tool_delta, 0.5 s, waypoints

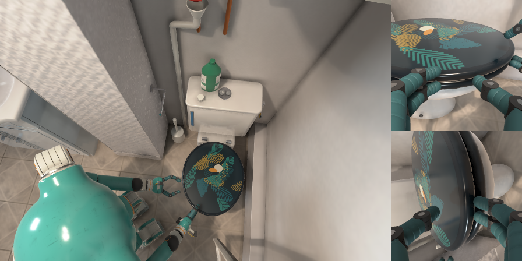R -2 1378 20, 50 55 67, -33 83 -44, 46, tips 0 -32 146, 12 31 147, -12 31 147. L -106 1379 145, 94 35 0, 0 0 -100, 43, tips 0 31 146, 12 -29 147, -12 -29 147. Camera 1823, 0 94 33, 100 0 0

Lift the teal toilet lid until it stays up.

R500492510500500500500t500500500i500500500m500500500 L500500500t500500500i500500500m500500500
